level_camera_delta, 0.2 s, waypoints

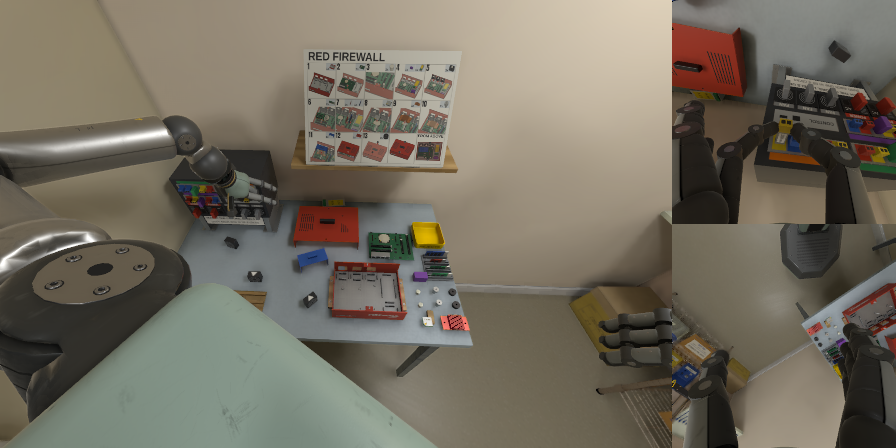R 410 328 45, 0 100 0, -83 0 56, 126, tips 0 -75 145, 23 74 147, 0 74 147, -23 74 147. L -285 541 564, 1 89 45, -100 3 -5, 12, tips 0 17 145, 23 -91 139, 0 -13 147, -23 -90 139. Base. Camera 1657, 0 76 64, 100 0 0

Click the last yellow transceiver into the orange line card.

R500500500500500500500 L501500502500500500488t500498499i500500500m500505498r500500500 B500500500
